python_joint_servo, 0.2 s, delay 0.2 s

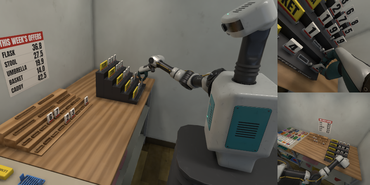R joints 36 62 57 60 -59 -35, 479 -741 80, 6 -27 -96, 100 -1 7, 3, tips 15 36 124, 24 54 125, 7 55 125, -10 43 56, -22 41 51. Torso joints 267. Base. Camera 247 573 619, 17 -88 -44, -97 -23 9
arm.servo_j([0.627, 1.087, 0.992, 1.045, -1.029, -0.617])
arm.gripper.move(0.003)
arm.move_thumb(0.015, 0.036, 0.124)
arm.move_index(0.024, 0.054, 0.125)
arm.move_middle(0.007, 0.055, 0.125)
arm.move_ring(-0.010, 0.043, 0.056)
arm.move_little(-0.022, 0.041, 0.051)
torso.move(0.267)
base.move(0.000, 0.000, 0.000)

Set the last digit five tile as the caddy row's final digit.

arm.servo_j([0.633, 1.087, 0.992, 1.042, -1.035, -0.616])
arm.gripper.move(0.014)
arm.move_thumb(0.015, 0.030, 0.124)
arm.move_index(0.024, 0.062, 0.126)
arm.move_middle(0.007, 0.062, 0.126)
arm.move_ring(-0.010, 0.043, 0.057)
arm.move_little(-0.021, 0.041, 0.052)
